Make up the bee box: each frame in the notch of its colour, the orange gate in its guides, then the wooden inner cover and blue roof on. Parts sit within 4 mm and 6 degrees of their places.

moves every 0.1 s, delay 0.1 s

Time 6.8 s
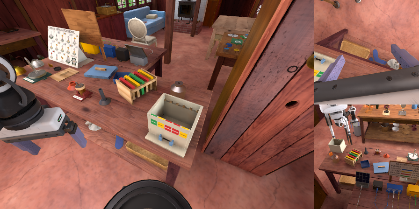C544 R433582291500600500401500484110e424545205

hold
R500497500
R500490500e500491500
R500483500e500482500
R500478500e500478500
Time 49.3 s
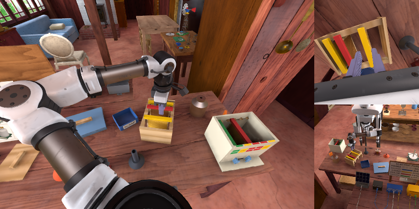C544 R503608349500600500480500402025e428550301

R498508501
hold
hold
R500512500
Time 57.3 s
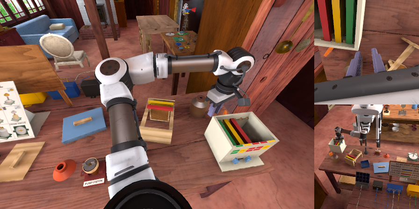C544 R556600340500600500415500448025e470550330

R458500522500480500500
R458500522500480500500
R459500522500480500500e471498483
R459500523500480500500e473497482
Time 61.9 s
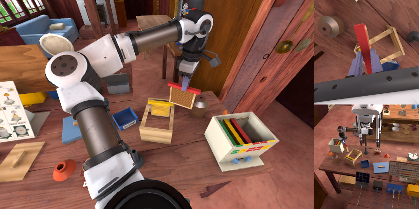C544 R532581356499600500450499413018e453540318

R548500480500519499500e534500516
R548500480500520500500e537500516
R548500480500520500500e540500515
R549500480500519500500e541500513
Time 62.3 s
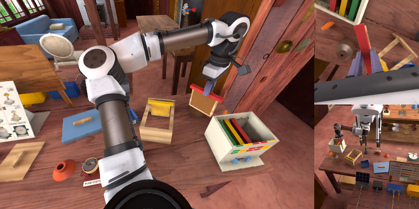C544 R553581348499600500427499432018e468540325

R549499480500519500500e543501511
R549499480500519500500e544501508
R548500480500520499500e545502506
R548500480500520499500e545502503
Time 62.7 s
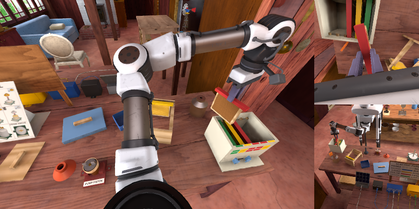C544 R574581339499600500410499456018e487540330

R548499481500518500500
R545499482500516500500
R534500486500510499500
R521500491500504499500
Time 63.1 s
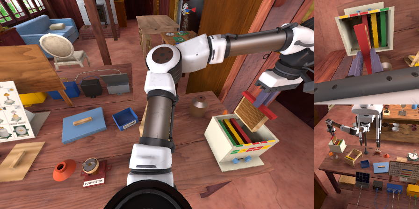C544 R594581330499600499402499482018e507541330

R509500496
R503500499
hold
hold
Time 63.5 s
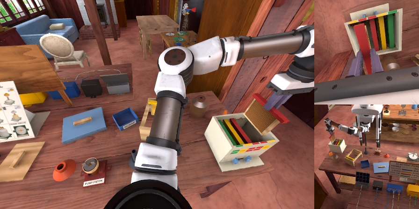C544 R600581328500600499401499486018e513542330

R499512500
R500526500e497510505
R500540501e496513506
R500547501
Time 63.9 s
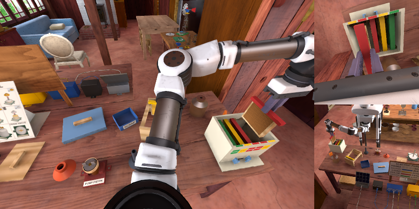C544 R600587328499600499401499486018e512545331

R500545500
R500537500501500500500
R500529500
R500523500
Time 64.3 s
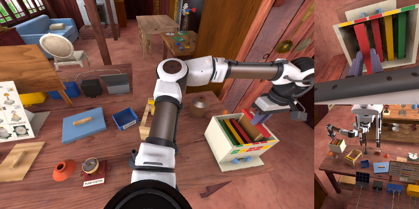C544 R600605328499600500401499486018e511553334

R499522500e500507502
R499521500
R500517500
R500513500500500500510
